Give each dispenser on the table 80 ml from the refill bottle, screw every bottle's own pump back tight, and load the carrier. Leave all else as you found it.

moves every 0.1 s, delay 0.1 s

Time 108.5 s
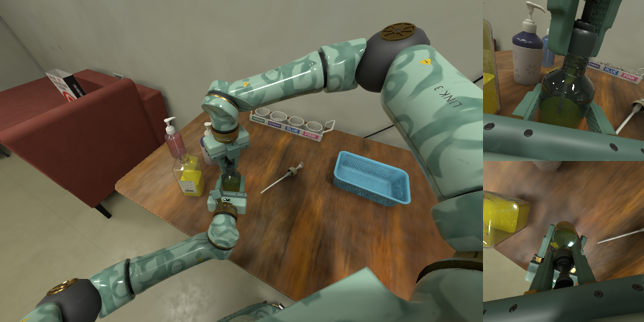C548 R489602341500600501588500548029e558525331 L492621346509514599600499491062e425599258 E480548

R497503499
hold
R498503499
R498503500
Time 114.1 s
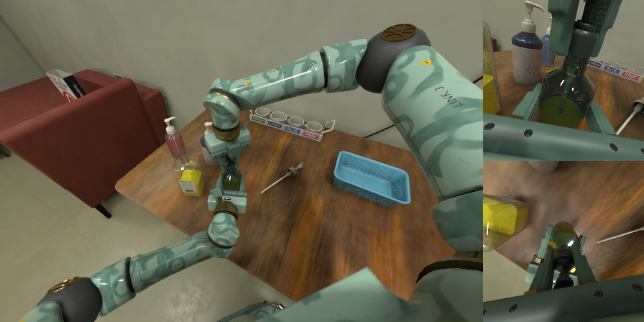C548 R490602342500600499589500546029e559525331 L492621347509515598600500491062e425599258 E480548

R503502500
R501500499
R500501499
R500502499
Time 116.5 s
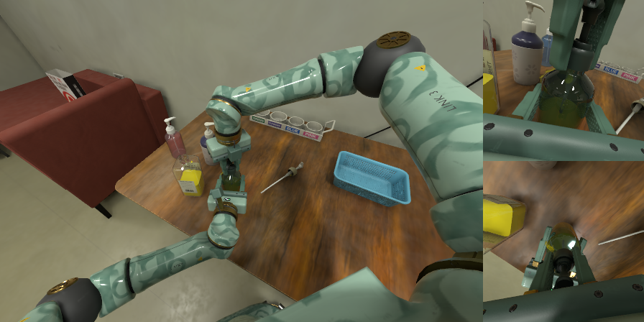C548 R490606342500600499589501546029e558527331 L492621346509514598600499491062e425599258 E480548

hold
R500500500500523500492
R500500500500545499500
R500500500500556499500
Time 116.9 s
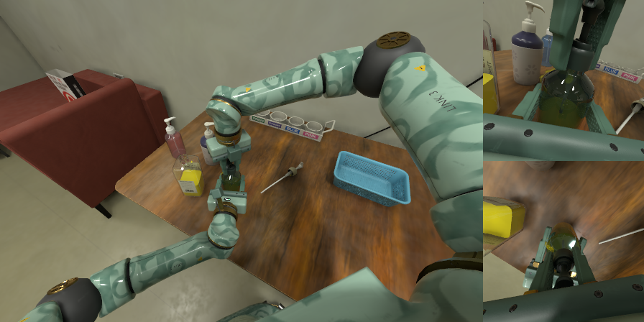C548 R491606342500600499597501526029e559528332 L492621346510514599600499491062e425599258 E480548

R500500500500556500500
R500500499500556500500
R499500499501556499500
R499500500501556499500
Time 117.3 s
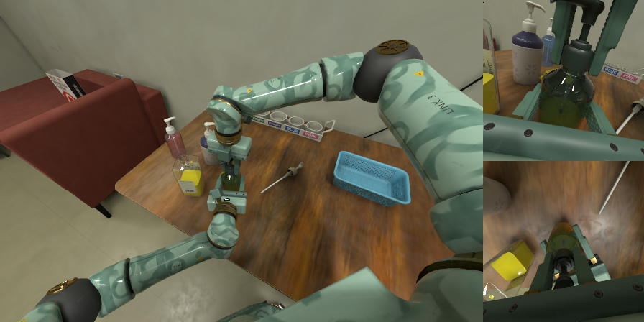C548 R491606342499600498590500457029e560530332 L492621346510514599600498491062e425599258 E480548

R499500500500556499500
R499500500500556499500
R499500500501557499500
R499500501501556499500
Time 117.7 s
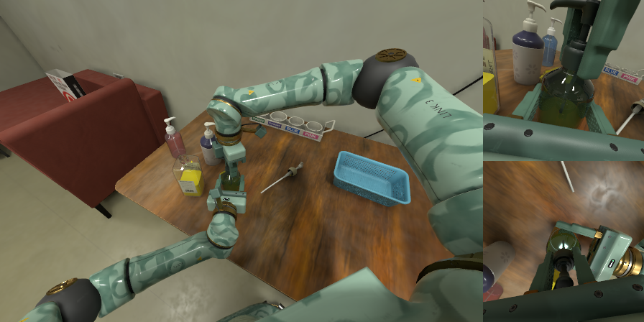C548 R491606342499600498530499405029e561533332 L492621346509514599600497491062e425599258 E480548

R499500501500556499500
R499500501500557499500
R499500501500556498500
R499500501500557498500
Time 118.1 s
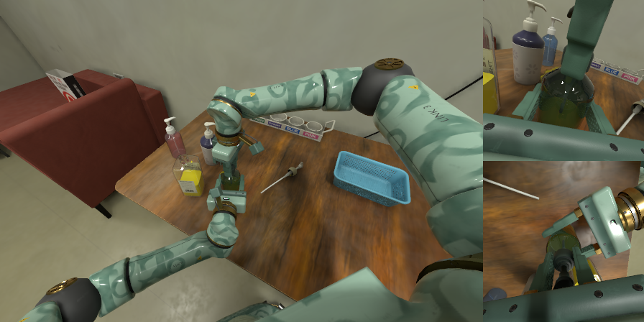C548 R491606342498600499442498418029e562538332 L492621347509515598600497491062e425599258 E480548

R499500502500556498500
R500500502500556498500
R500500502500556498500
R500500501500557498500
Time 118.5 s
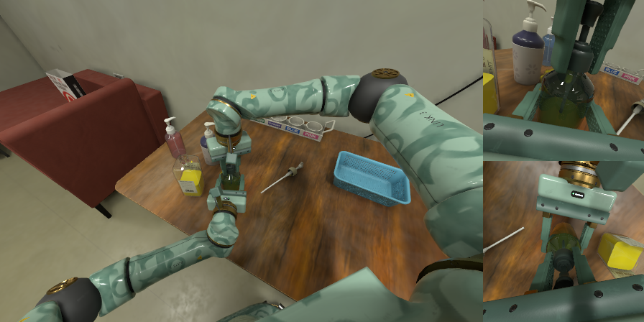C548 R490606342499600498401498486029e563542332 L492621347509515598600498491062e425599258 E480548

R500500501500556498500
R501500501500556498500
R501500501500556498500
R501500501500557499500
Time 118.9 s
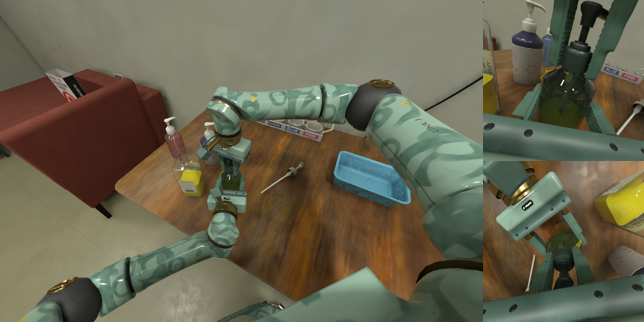C548 R490607342499600499422500562029e563547331 L492621347509515598600499491062e425599258 E480548

R500500501500557499500
R500500501500556499500 L500500498
R500500501500553499540
R500500500500534499540
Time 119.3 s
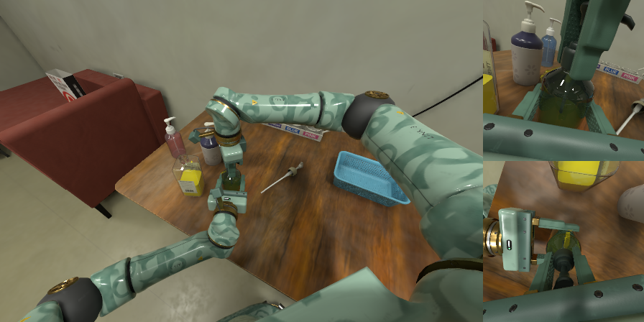C548 R490607342499600499492501600029e563552331 L492621346509514599600499491062e425599258 E480548

R500500500500513500540
R500499499500502500520
hold
hold
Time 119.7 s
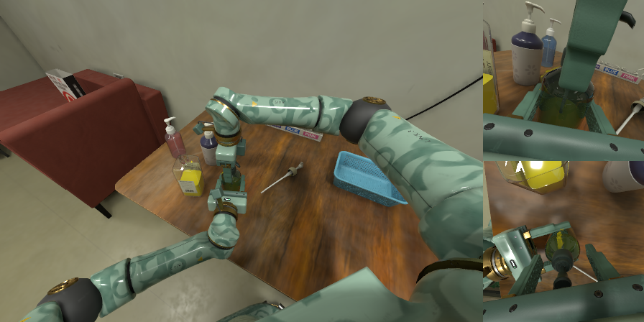C548 R490607342499600499513501599086e563553331 L492621346509514599600499491062e425599258 E480548

hold
hold
R500500500500477500500
R500500500500454501500
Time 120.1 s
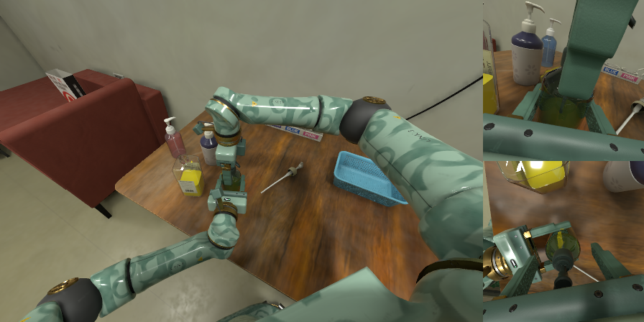C548 R490607342500600499513501599086e563553331 L492621346509514599600499491062e425599258 E480548

R500499500500444501500
R500499499500444501500
R500499499500444501500
R500500499500444501500
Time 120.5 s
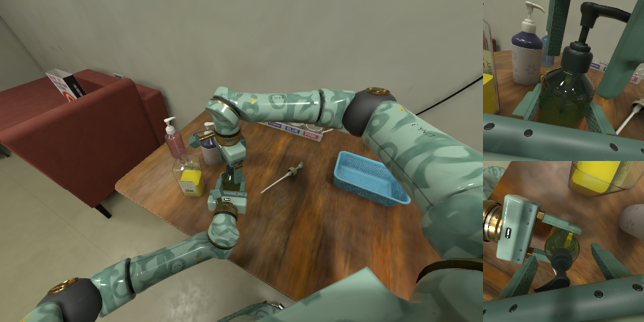C548 R490607342499600499444501583086e563548331 L492621346509514599600499491062e425599258 E480548

R501499500500444501500
R501499500500444501500
R500499500500444501500
R500500500500444501500
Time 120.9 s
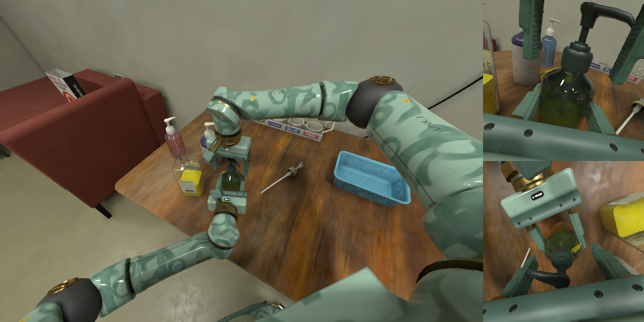C548 R491607342499600499400499505086e562542332 L492621346509514599600499491062e425599258 E480548

R500500499500444501500
R500499499500444501500
R500499499501444501500
R500499500501444501500
